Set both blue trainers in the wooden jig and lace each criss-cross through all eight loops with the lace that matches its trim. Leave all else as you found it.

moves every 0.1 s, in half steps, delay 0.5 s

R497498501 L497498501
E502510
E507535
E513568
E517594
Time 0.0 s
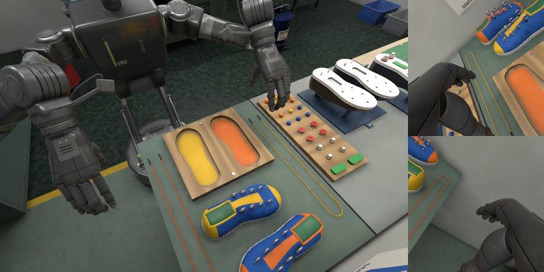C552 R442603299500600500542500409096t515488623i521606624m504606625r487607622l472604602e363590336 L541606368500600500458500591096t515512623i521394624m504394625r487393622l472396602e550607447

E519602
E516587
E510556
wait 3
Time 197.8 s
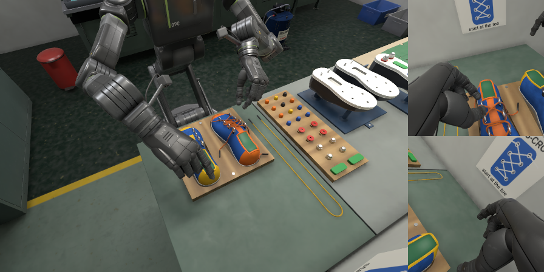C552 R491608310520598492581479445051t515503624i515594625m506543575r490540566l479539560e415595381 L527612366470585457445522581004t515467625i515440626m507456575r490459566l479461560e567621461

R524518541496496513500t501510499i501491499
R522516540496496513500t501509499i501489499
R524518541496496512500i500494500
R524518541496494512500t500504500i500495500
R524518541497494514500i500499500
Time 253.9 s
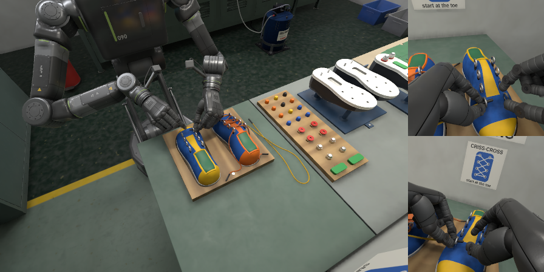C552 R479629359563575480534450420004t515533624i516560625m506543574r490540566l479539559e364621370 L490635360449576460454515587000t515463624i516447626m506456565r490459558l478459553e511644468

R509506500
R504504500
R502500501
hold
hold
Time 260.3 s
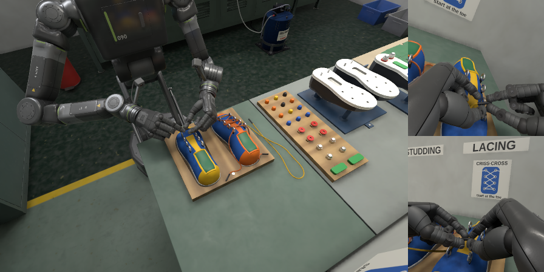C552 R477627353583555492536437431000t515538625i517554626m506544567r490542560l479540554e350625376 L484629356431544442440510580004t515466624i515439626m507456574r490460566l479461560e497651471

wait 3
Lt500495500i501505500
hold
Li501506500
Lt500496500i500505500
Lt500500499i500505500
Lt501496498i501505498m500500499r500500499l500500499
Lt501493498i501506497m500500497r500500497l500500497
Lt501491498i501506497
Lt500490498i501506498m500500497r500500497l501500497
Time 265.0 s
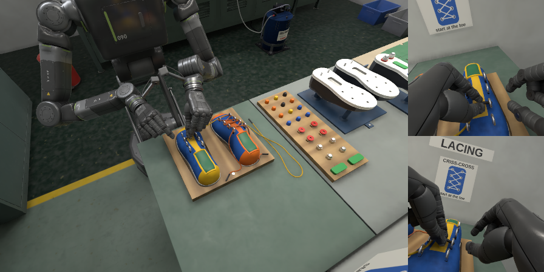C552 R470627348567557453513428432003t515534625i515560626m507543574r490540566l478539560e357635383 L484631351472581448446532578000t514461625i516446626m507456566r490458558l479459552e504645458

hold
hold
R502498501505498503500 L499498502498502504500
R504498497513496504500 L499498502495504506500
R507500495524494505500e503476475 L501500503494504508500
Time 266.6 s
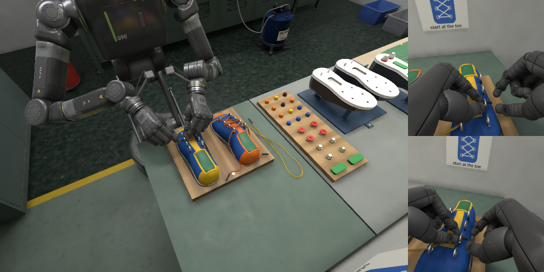C552 R474630347563577494530468410003t515534625i515560626m507543574r490540566l478539560e360623372 L483631350462574445446531578000t514461625i516446626m507456566r490458558l479459552e504646461

R504502502
hold
hold
hold
Rt500504500i500496500
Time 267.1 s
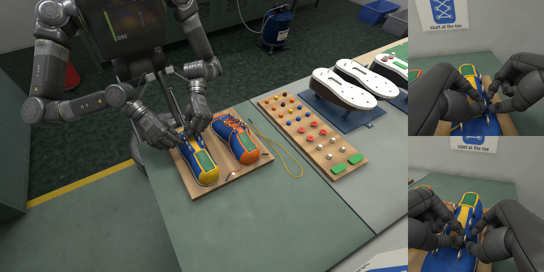C552 R477632346561579505534480408003t515534625i515560626m507543574r490540566l478539560e362620370 L483631350462574445446531578000t514461625i516446626m507456566r490458558l479459552e504646461

Rt500506500i501494500
Rt500506500i501493500
Rt500507499i501494499
Rt501505498
Rt501508497i501493497m500500497r500500497l500500498
Rl501500497
Rt501509497i501492497m500500497r500500497
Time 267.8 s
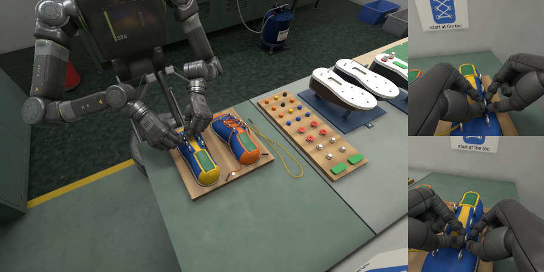C552 R477632346561579505534480408000t515537625i516556626m507543574r490540566l478539560e362620370 L483631350462574445446531578000t514461625i516446626m507456566r490458558l479459552e504646461

Rm500500497r500500497l501500498
Rm500500497l500500498
Rt501508498m500500497r500500497l500500498
hold
Rm500501498r499501498l500501498 Lt501491497i501509497r499500501l500500501
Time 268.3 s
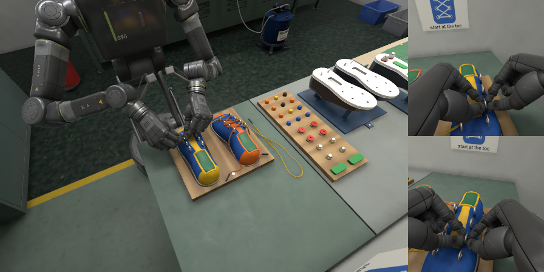C552 R477633346561579505534480408000t515539625i516554626m507543571r490540563l479539557e362620370 L483631350462574445446531578000t514461625i516446626m507456566r490458558l479459552e504646461

L499498502501500498500t501497499i500503499m500500503r499500503l501501503
Lt501503499i500496499m500500506r500501504l500501503
L499496502t501505499i500494499m500500506r501503504l501503504
L504490506t501506500i500494499m500500505r500502504l500502503
L511482514t500504500i499496500r500500502l500501503
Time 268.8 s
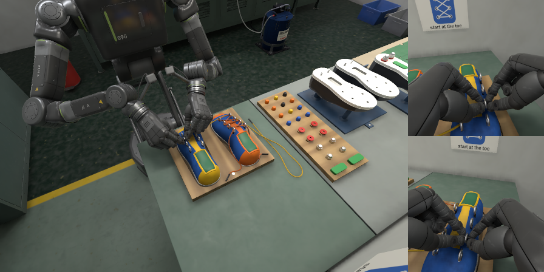C552 R477633346561579505534480408000t515539625i516554626m507544567r490540559l479540554e362620370 L483631350462574445446531578000t514461625i516446626m507456566r490458558l478459553e504646461

R496498500492506503500 L514474518t500501500i499499500r500500502
R487500498478512505500 L510472516504498497500r500499501
R480500499472514506500 L501470507512496493500r500499501l500499501
R474500494478512505500 L489468495524494487500
R477496493483508503500 L478466482535492484500r500500501e509446400
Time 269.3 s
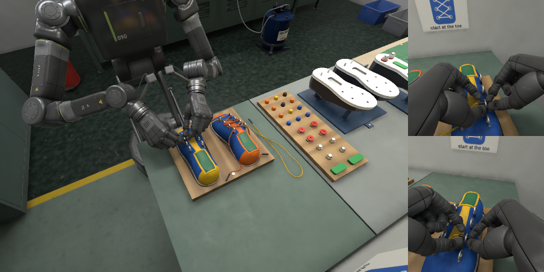C552 R477632346561579505534480408000t515539625i516554626m507544566r490541559l478541553e362620370 L484630351463575445446531579004t515467624i516439625m507456574r490461564l479462558e505645461

R485492495486504502500 L471466477539490479500e521422390
R492484503481502502500 L476470481534492481500e524418405
R496478505477504502500 L486476488525494486500e517434435
R496478507475504501500 L493488496515496492500e510458462
R499478506475502501500 L496492500509498495500e510472480
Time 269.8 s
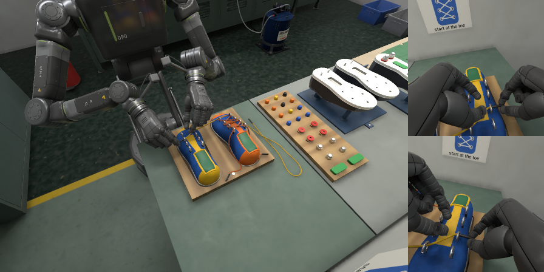C552 R472633344557581485527465410000t515539625i516554626m507544566r490541559l478541553e361623372 L483623352470585456445523581004t515467624i516440625m507456574r490460566l478461560e507639450

R497482505475502501500 Le509486491
R497482505477502502500 L499496502
R497484505481502502500
R498486504487502500500
R501492503491502500500
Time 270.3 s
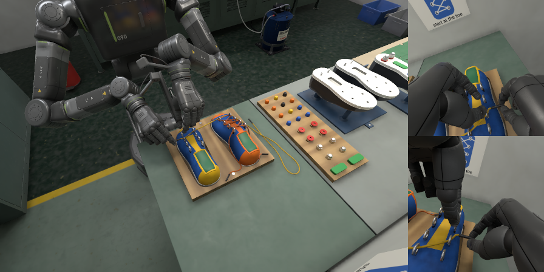C552 R471628344556577469525449418000t515539625i516554626m507544566r490541559l478541553e361624372 L480619349482595473443513581004t515467624i516440625m507456574r490460566l478461560e511624434

R501496503496500500500
hold
hold
hold
L498502499499502502500e507498504
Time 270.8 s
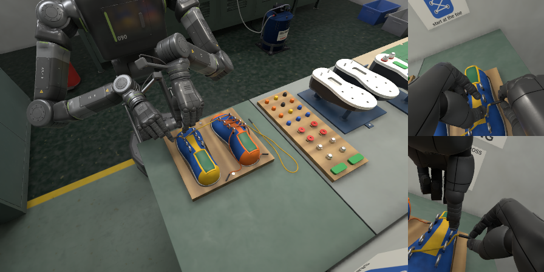C552 R470625344554572457524437426000t515539625i516554626m507544566r490541559l478541553e361625373 L480619349483595473443513581004t515467624i516440625m507456574r490460566l478461560e511624434

L495508496498504504500e514496507
L492516494498506504500e518494509
L489522490496504503500e509500509
L487522489
L490518493499502502500
L493510496
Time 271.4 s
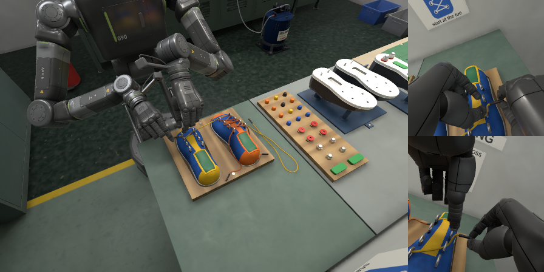C552 R470625344554572456525437426000t515539625i516554626m507544566r490541559l478541553e361625373 L479619349481594473444512582004t515467624i516440625m507456574r490460566l478461560e513623435

L496504498500500500500
L497500501
hold
L499498502
hold
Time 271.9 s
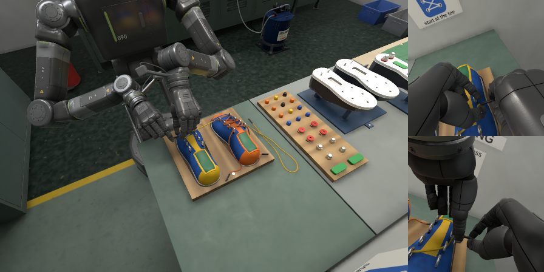C552 R470625344554572456525437426000t515539625i516554626m507544566r490541559l478541553e361625373 L477625346479594472446512583004t515467624i516440625m507456574r490460566l478461560e513624436

hold
Lt500495500i501504500
hold
Lt500495500i501505500
Lt500495500i500504500
Lt500501500i500504500
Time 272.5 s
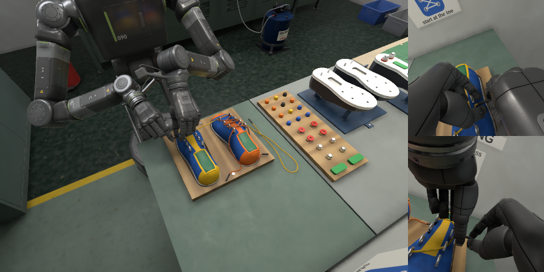C552 R470625344554572456525437426000t515539625i516554626m507544566r490541559l478541553e361625373 L476625346479594472446512583004t515467624i516440625m507456574r490460566l478461560e513624436

Lt500497499i500502499
Lt501493497i501506497m500500498r500500498l501500498
Lt501492497i501505498m500500497r500500497
Li501506498m500500497r500500497l501500497
Lm500500497r500500497
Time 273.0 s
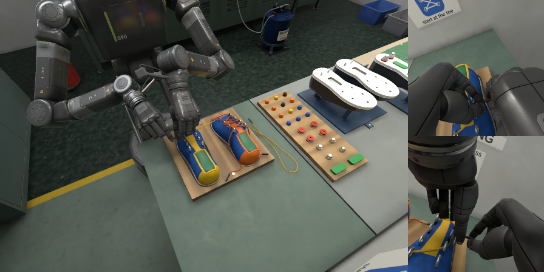C552 R470625344554572456525437426000t515539625i516554626m507544566r490541559l478541553e361625373 L476625346479594472446513583000t515462625i516445626m507456574r490460566l478461560e513624436

Lm500500497r500500497l500500498
Lm500500497r500500497l500500498
hold
Lm500500497r500499498l500499498
hold
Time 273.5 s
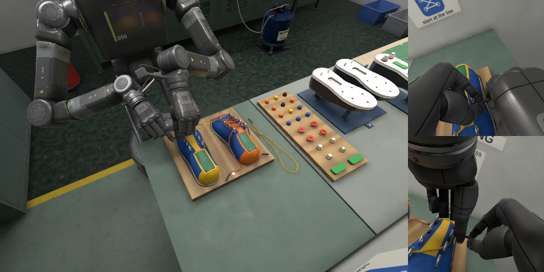C552 R470625344554572456525437426000t515539625i516554626m507544566r490541559l478541553e361625373 L476625346479594472446513583000t515461624i516445625m507456570r490460563l479461557e513624436

hold
Lr499499499l500499499
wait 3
Rt501507498i501494498m500500499r500501499
R499498502501500498500t500503499i500498499r500501500
R499496502t500499500i500501500m500500501r500499500
R496494503500500500500i500501500m500500501r500499500
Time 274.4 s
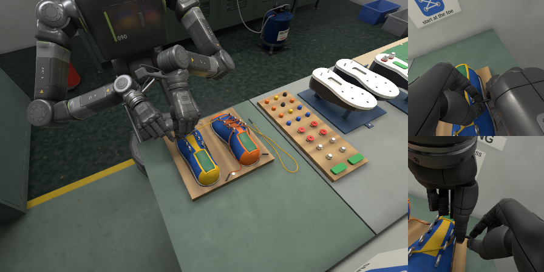C552 R470625344554572456525437426000t515539625i516554626m507544566r490541559l478541553e361625373 L476625346479594472446513583000t515461624i516445625m507456565r490459558l478459553e513624436

R488486505t500498500i500501500
R480478508t500497500i500502500e484486492 L505496504
R482478509498498499500t500495500i499505500r500500501l500500501 L516492508499498497500
R492484507498496499500i499504500m500499503r500500502l500499503 L531488513
R506492505499492497500t500498500m500499505r500498503l500499504 L545486518498496495500
R516496503500490496500m500499505r500500505l501499504 L554482522497496492500
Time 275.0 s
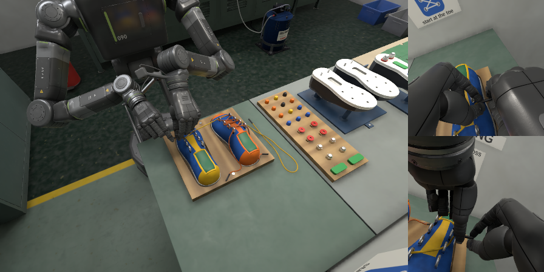C552 R469624344554572457524437426000t515537625i516556626m507545566r490541558l478541553e361625373 L477625346479594472446513583000t515461624i516445625m507456565r490459558l478459553e513624436

R519498503500490496500r500500504 L554482522497496492500
R519498503499490497500m500500502r500501503 L550482520498496495500
R519498503499490497500m500500502r500500502l500500501 L548484519498494495500
R519500503500488496500l500500501 L546486520498496495500
R521500503500488496500r500500501 L537494516498496495500
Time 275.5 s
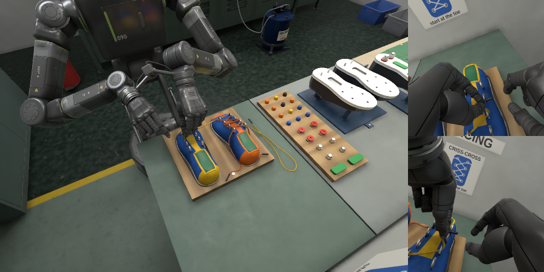C552 R469621345558571459527436428004t515533625i515560626m507543571r490539562l478539557e358622372 L485623349483594471444516582000t515461624i516445625m507456565r490459558l478459553e517623439

R521500503500488496500 L528506511
R522500504498488495500 L512524503499498497500e509506518
R521500502498486495500 L500538500
R521498502500486496500 L494538495
R520498501500488496500 L496532494
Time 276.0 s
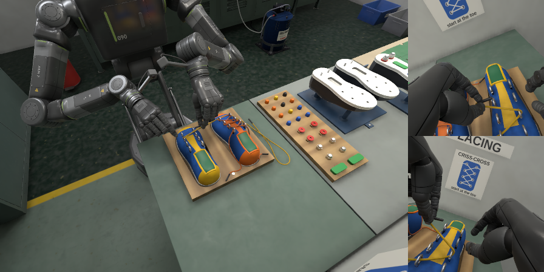C552 R474621346564569465531435431004t515533625i515561626m507543574r490540566l479539559e358622372 L497620353489594468442520579000t515461624i516445625m507456565r490459558l478459553e524622445

R516498503500492496500 L502520487
R510500503499496497500 L505512485498502504500
L503508486493506514500
R499498502500498500500 L497508492489510526500
L495506496486512533500
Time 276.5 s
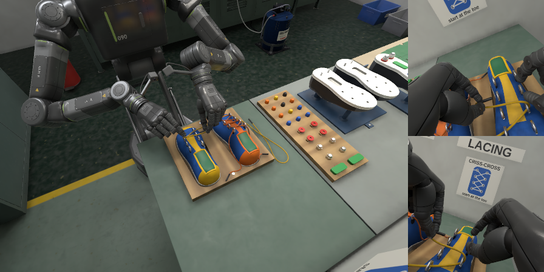C552 R480622346570566472536433435004t515533625i515561626m507543574r490540566l479539559e360622371 L498628353490594468442521579000t515461624i516445625m507456565r490459558l478459553e524625448

L495502497485512535500
L493502496484512537500
L491500496485514535500
L493500496488512530500
L495498497491508522500
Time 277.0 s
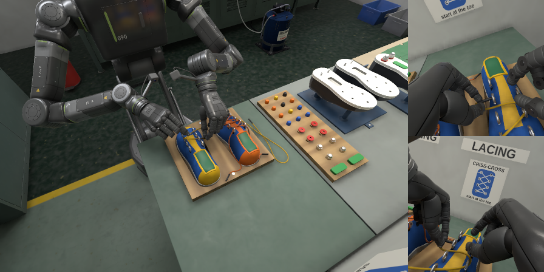C552 R481622347571565474537433436004t515533625i515561626m507543574r490540566l479539559e360622371 L498630349474590464444517581000t515461624i516445625m507456565r490459558l478459553e524628452

hold
L497498501498502504500
hold
hold
hold
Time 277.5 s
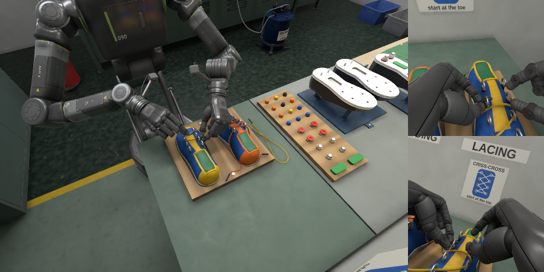C552 R481622347571565474537433436004t515533625i515561626m507543574r490540566l479539559e360622371 L495630348447574458448511585000t515461624i516445625m507456565r490459558l478459553e523632459

hold
hold
L497498501
hold
hold
hold
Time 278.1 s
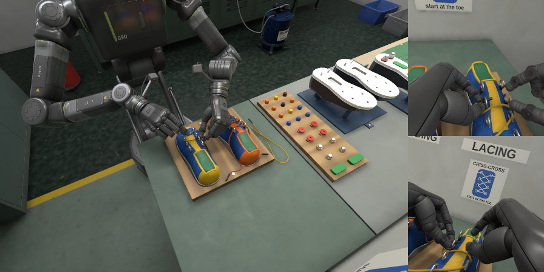C552 R481622347571565474537433436004t515533625i515561626m507543574r490540566l479539559e360622371 L495630348446573458449511585000t515461624i516445625m507456565r490459558l478459553e523632459

R502498501505502503500e506490492 L497498501498502499500
R504500500511506505500e515484487 L497498501496506500500
R510504498519508512500
R515508496524510514500 Lt501495499i501505499
R520506496527512518500 Lt501496499i501504499m500500501r500500501l501501501
R519508498529512519500
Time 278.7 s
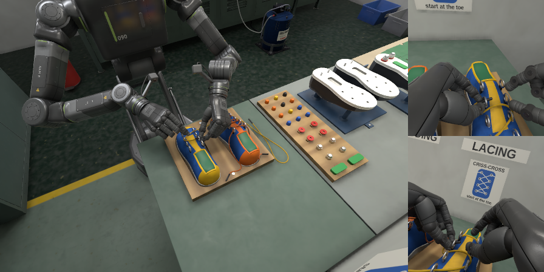C552 R481622347571565474537433436004t515533625i515561626m507543574r490540566l479539559e360621371 L495630348446573458449511585000t515461624i516445625m507456565r490459558l478459553e523632459

R519508498528512516500 Lm500500502r500500501
R517508497526510515500 Lr500500501l500500501
R514506498517506511500
R512506499508504506500
R509508500
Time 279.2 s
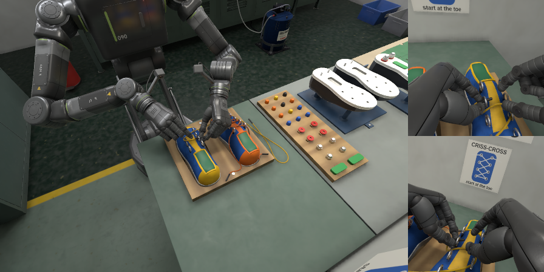C552 R485624346561577482538451421004t515533625i515561626m507543574r490540566l479539559e370616367 L495630348445572458451512586000t515461624i517445626m507456566r490459559l479459553e524632460

R504504500500500500500
R502500501
hold
hold
Rt501507500i501494500
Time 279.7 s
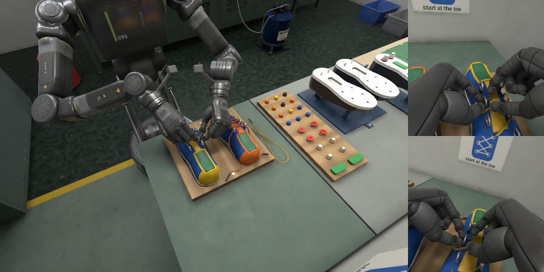C552 R489627346552585491536468412004t515533625i515561626m507543574r490540566l479539559e378615366 L495630348445572458451512586000t515461624i517445626m507456567r490459560l478459554e524632460

hold
Rt501507499i501493499
hold
Rt501509497i501493498m500500499r500500499l500500499
Rt501507498i501494498m500500497r500500497l500500498
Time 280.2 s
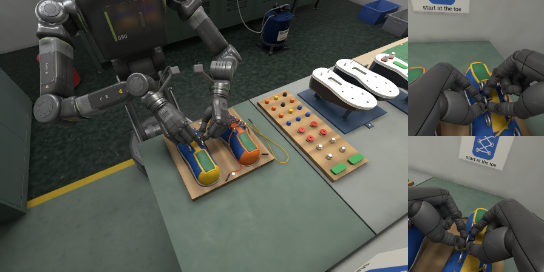C552 R489628345553585491537468413002t515534625i516559626m507543574r490540566l479539559e378615366 L495630348445572458451512586000t515461624i517445626m507456567r490459560l478459554e524632460

Rl501500497
Rm500500497r500500497
Rm500500497r500501498l500501498
hold
hold
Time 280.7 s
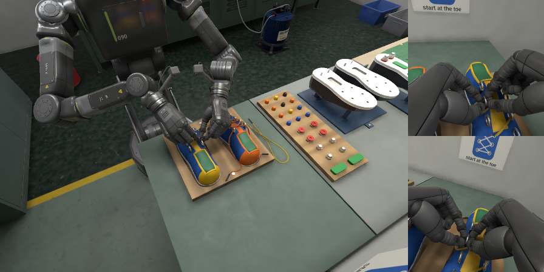C552 R489628345553585491537468413000t514538625i516554626m507543573r490540565l478539558e378615366 L495630348445572458451512586000t515461624i517445626m507456567r490459560l478459554e524632460

Lt500497500i500504499m500500501r500500501l501500501
L497498501501500498500t500501500i499500499m500500503r500500502l500500502
L498496504t500504500i499496500m499500506r500502503
L502494505500500500500t500505500i499495500r500502504l500500502
R497498501 L511486510t500506500r500501503
R496496500 L520478514496500503500t501503500i500498500m500500501l500500502
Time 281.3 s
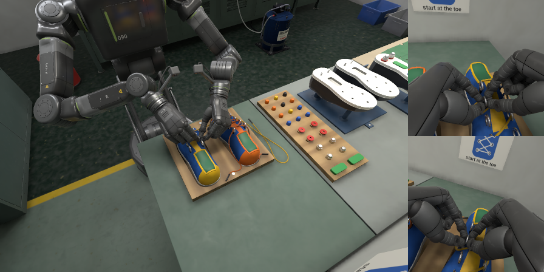C552 R489628345553585491537468413000t514538625i516554626m507543569r490541561l478540555e378615366 L495630348445572458451512586000t515461624i516445626m507456568r490459560l478460555e524632460

R486494497 L519470511494498508500t500501500r500499501
R478490496e479490492 L512468508489494517500r500499501e506502514
R476490495 L498464499485492526500l501501501
R480490495 L493466496481490531500
R487494496499498497500 L491476496486492524500
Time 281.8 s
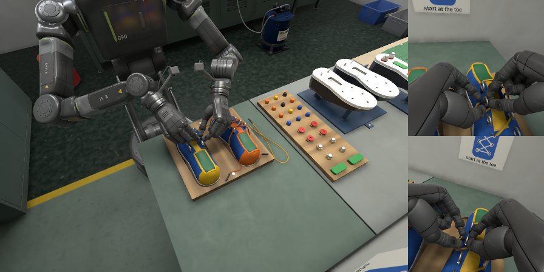C552 R489628345553585491537468413000t514538625i516554625m507543569r490541561l478540555e378615366 L497628349444572458451513586004t515467624i516440625m506456574r490461565l478460558e525631461

R493496496497496492500 L495486497491496513500
R495494496495490484500
R494492495491484478500
R491490491488482474500
R490492493487482471500
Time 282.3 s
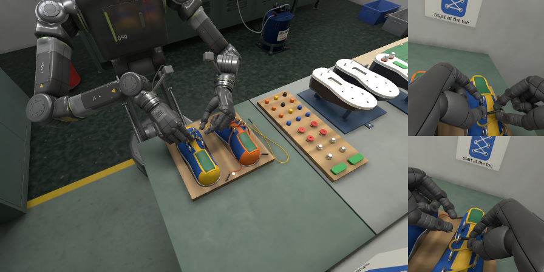C552 R485626344553584491537467413000t514538625i516554625m507543569r490541561l478540555e373613365 L497620349435554447443512581004t515467624i516440625m506456574r490460566l479460559e523634464

R491492491489484472500
R493492492489484472500 L499498502
R494490490489484472500
R495494493490484475500
R495494496492486480500
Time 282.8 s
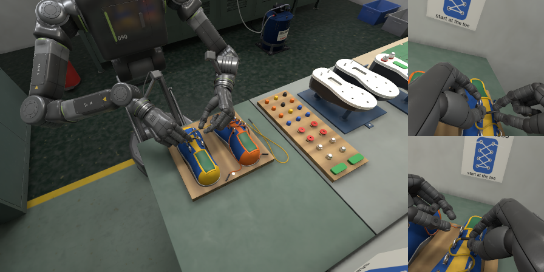C552 R484624342569572492540454421000t514538625i516554625m507543569r490541561l478540555e363617368 L497619348434552446443512581004t515467624i516440625m506456574r490460566l479460559e523635464

R495496497495492487500
hold
R499496502499498497500
hold
hold
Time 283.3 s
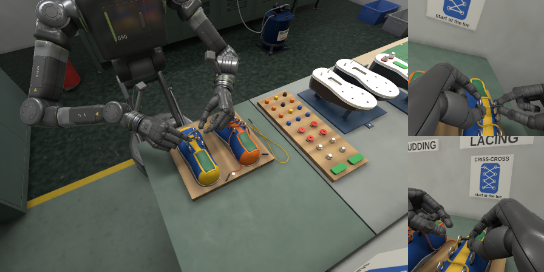C552 R483622340583555497539439431000t514538625i516554625m507543569r490541561l478540555e358623372 L497619348434552446443512581004t515467624i516440625m506456574r490460566l479460559e523635464

hold
L495502497496502507500
L487506494493504514500
L478512485492506521500
L471514481489506522500
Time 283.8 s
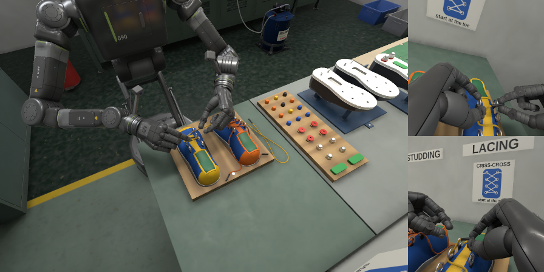C552 R483622340585553499538437432000t514538625i516554625m507543569r490541561l478540555e357624373 L497619348434552446443512581004t515467624i516440625m506456574r490460566l479460559e523635464

L473514482493504514500
L476510486
L485504490
L491502496
L496500498
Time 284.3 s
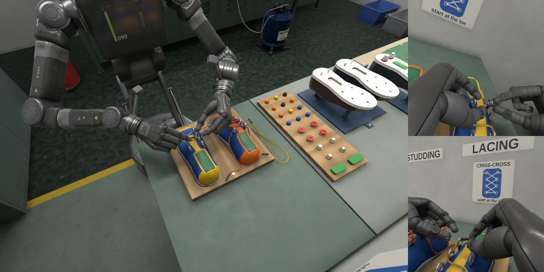C552 R483622340585553499538437432000t514538625i516554625m507543569r490541561l478540555e357624373 L493621345426540446444509583004t515467624i516440625m506456574r490460566l479460559e519637464

hold
hold
Rt503506499r500501499
hold
hold
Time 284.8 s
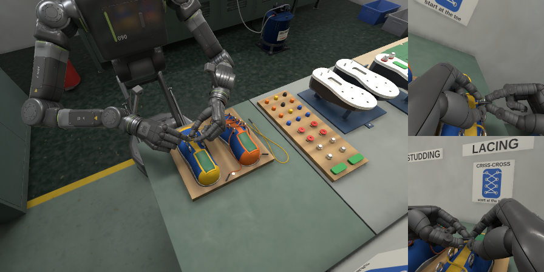C552 R483622340585553499538437432000t514538625i516554625m507543569r490541561l478540555e357624373 L489623343425538446445509583004t515467624i516440625m506456574r490460566l479460559e516639462

hold
Rt501506498 L501498503
hold
hold
hold
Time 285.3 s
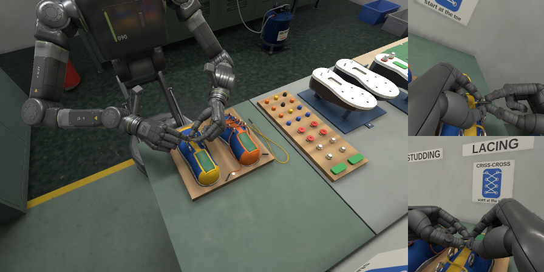C552 R483622340585553499538437432000t515538625i516554626m507543569r490542561l478540555e357624373 L489623343425538446445509583004t515467624i516440625m506456574r490460566l479460559e516639462

Lt500496500i500505500
hold
Lt500496500i500505500
Lt500496500i501505500
Lt500496500i501505500
Lt500499500i500503499
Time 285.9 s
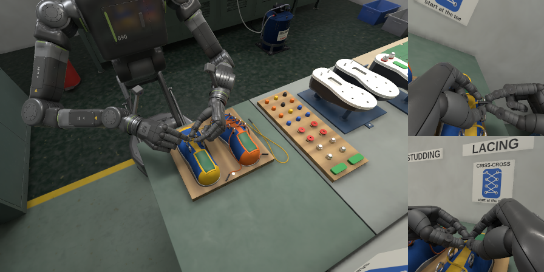C552 R483622340585553499538437432000t515538625i516554626m507543569r490542561l478540555e357624373 L490623343425538446445509583004t515467624i516440625m506456574r490460566l479460559e517639462

Lt501495498i501507497m500500498r500500498l500500499
R499498502 Lt501491497i501509497m500500497r500500497l500500497
Lm500500497r500500497
Lt501489497i501508497m500500497r500500497l501500498
Lm500500497r500500497l501499498
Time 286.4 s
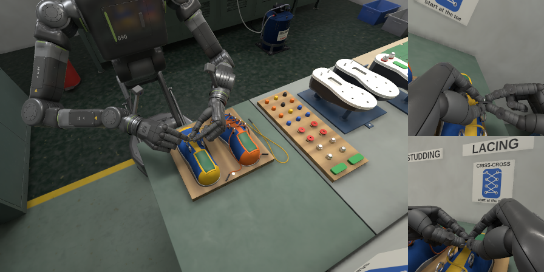C552 R483622340585553499538437432000t515538625i516554626m507543569r490542561l478540555e357624373 L490623343425538446445509583000t515462625i516446626m506456574r490460566l479460559e517639462

hold
Lt501488497m500500497r500499497l500500498
hold
Lm500500498l500499498
hold
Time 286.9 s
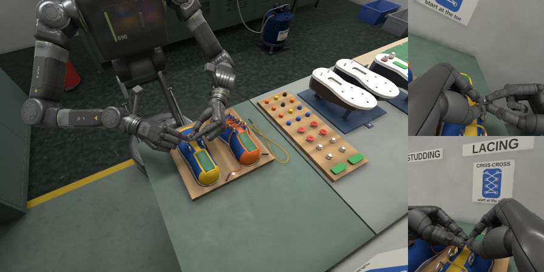C552 R483622340585553499538437432000t515538625i516554625m507543569r490542561l478540555e357624373 L490623343425538446445509583000t515464625i517450625m506456570r490460562l479460556e517639462

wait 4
Rt500505499i500496499
R500498500t500502500i500498500
Rt500499500i500501500
R496496500
R485492499t501499499i500502499 L499496502
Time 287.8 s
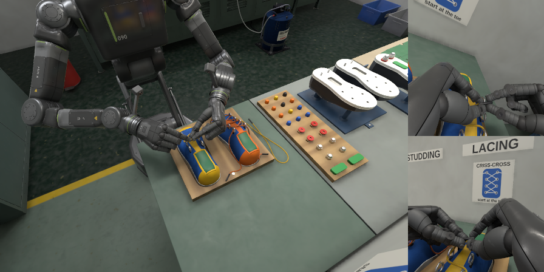C552 R483622340585553499538437432000t515538625i516554625m507543569r490542561l478540555e357624373 L490623343425538446445509583000t515464625i517450625m506456566r490459559l479459553e517639462

R472488498499502502500t501498500i500503500 L499496502501500498500
R470490497498510504500t500495500i499505500m500500501r500500501 L500494500504500491500
R478494496496518507500t500496500m500500502r500500502l500500502 L501492498508500484500
R488498497496526513500t500498499r500498503e509514509 L503490495510500476500
R495498496494536517500i500502500m500500502r500498503e528516507 L503488495512498470500
